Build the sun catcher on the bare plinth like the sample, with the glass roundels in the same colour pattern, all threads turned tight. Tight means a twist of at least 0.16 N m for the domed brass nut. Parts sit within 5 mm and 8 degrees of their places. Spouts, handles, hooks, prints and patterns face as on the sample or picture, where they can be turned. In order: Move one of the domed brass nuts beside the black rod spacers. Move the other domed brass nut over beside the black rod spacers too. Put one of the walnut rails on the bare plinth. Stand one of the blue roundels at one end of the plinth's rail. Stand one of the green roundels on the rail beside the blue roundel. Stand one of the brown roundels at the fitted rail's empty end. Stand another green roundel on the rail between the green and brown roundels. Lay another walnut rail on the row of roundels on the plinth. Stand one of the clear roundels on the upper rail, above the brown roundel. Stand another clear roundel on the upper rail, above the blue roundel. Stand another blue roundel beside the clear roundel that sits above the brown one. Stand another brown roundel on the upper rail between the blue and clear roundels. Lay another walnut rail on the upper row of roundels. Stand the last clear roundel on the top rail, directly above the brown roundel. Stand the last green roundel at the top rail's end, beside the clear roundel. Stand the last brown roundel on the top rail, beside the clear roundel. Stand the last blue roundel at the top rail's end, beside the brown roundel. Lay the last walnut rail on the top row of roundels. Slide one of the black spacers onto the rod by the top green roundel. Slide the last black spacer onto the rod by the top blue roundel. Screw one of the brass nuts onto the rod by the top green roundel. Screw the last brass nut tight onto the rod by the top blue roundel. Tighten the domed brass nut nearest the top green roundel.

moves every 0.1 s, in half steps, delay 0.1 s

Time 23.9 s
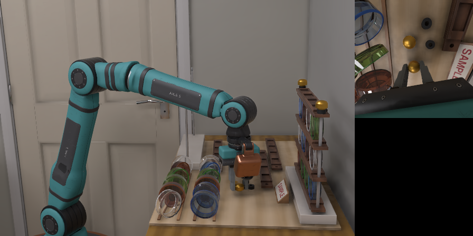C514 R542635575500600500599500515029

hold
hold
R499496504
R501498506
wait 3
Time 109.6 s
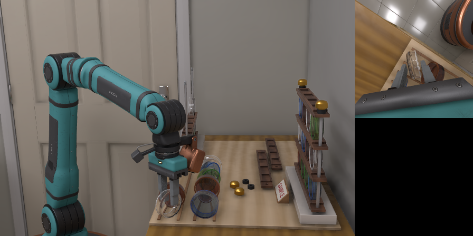C514 R490630542500600500438500578035

hold
R499498502
hold
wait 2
R499496502500500500464
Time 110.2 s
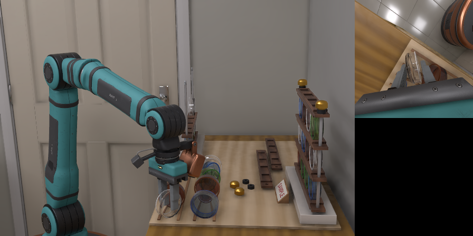C514 R490632542500600500438500578035

hold
hold
hold
R500494503
R500480503
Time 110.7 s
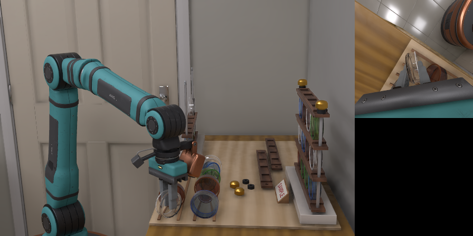C514 R490632542500600500438500578022

R500460503
R498420503
R494386511499498502500
R485366534495488506500
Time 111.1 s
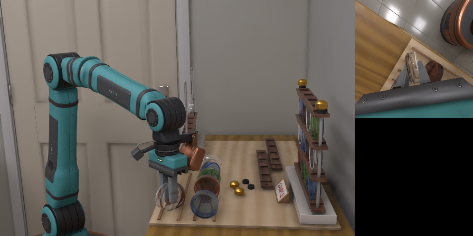C514 R490622542500600500438500578022

R475368564488478511500
R465392603486470514500
R459418634484464515500
R460446656483466514500
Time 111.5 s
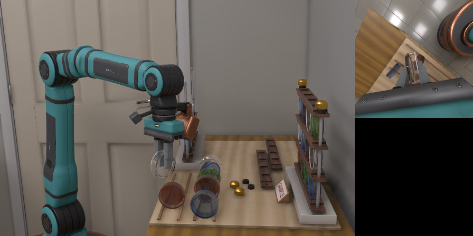C514 R486604555494600493427501568022

R462464667485468514500
R467474672488472510500
R471480672490474507500
R476484674493478505500
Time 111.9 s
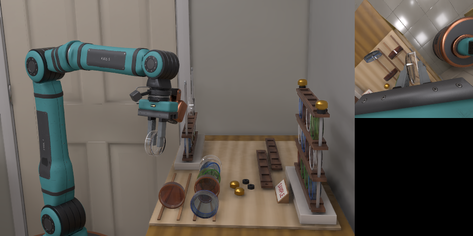C514 R480599583489598483416500555022

R481486672493480504500
R487488672495480503500
R494488667495480503500
R503488662495480503500
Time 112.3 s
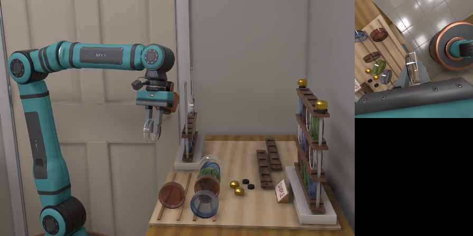C514 R478597610489597477410501544022

R513488657495480503500
R534486650493478503500
R553484640493474503500
R588482622491470504500
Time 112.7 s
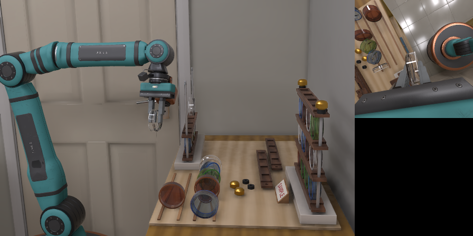C514 R482594635491595471406501533022

R617484599489466504500
R628490566489468503500
R620500536490472502500
R584512514494482501500
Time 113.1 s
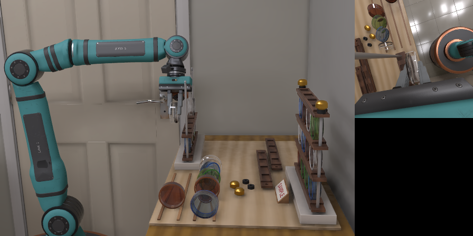C514 R501593648494593463401500515022

R547518503
R518516500
R504508498500498498500
R500502498
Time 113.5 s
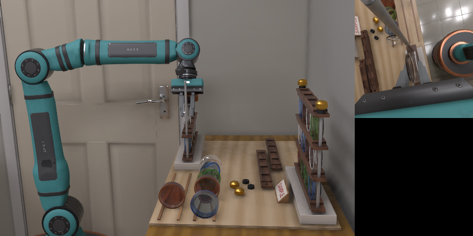C514 R507596648496592462401500511022

hold
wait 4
R498498498
hold
hold
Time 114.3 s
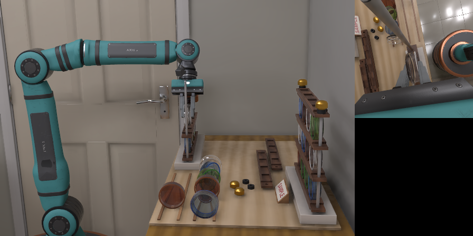C514 R507596648496592462401500511022

R498506498
R496514498
R496520498
R496518500
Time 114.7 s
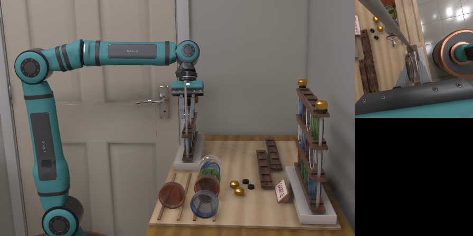C514 R507598648496592462401500511022

R498516500
R498512500
hold
R498502500
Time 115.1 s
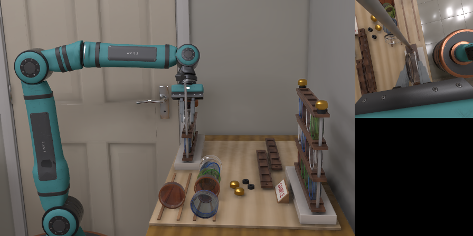C514 R507601648496592462401500511022

hold
hold
R498498500500500500514
hold
hold
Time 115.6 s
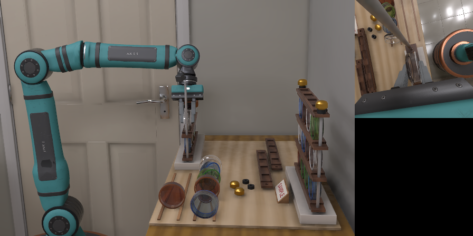C514 R507601648496592462401500511036

hold
R498490504
R499474510
R500446520
R502414534
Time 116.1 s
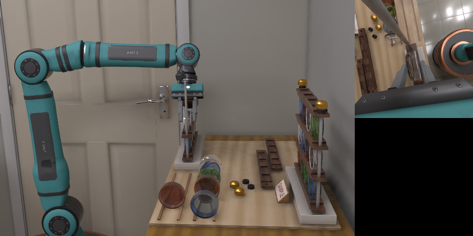C514 R507598649496592462401500511036

R508398533500502500500
R519404522502508500500
R537436490506518499500
R560480448510530499500
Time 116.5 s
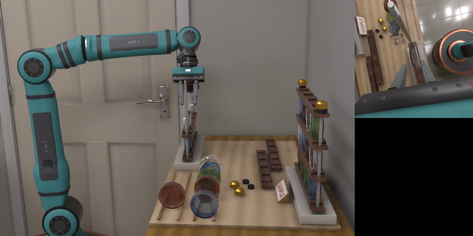C514 R510583653495593463401501514036

R572522411514540498500
R576556384515546495500
R564576370519550493500
R544588364522552489500
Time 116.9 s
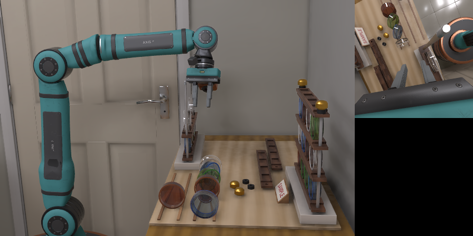C514 R522589637489596473407500537036

R523592359524552486500
R501590357525550483500
R487586359524546481500
R477582365522542480500
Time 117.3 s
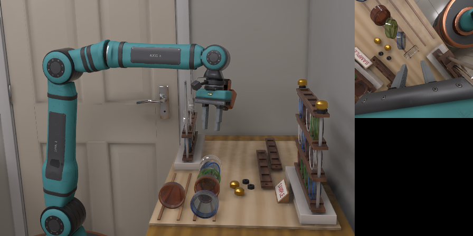C514 R524604614492599490422499562036

R479572389518536481500
R482560422512524487500
R489542458506514492500
R494522480
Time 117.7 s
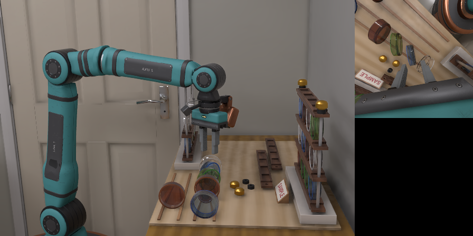C514 R522615599499600500433499574036

hold
hold
R499498501
hold
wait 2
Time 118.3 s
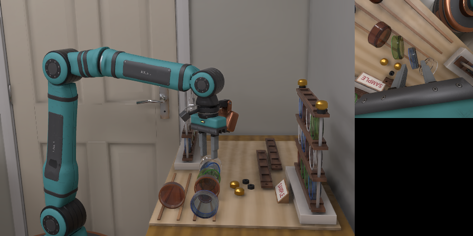C514 R521616598500600500434500575036

hold
R499498504
hold
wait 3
R499512501
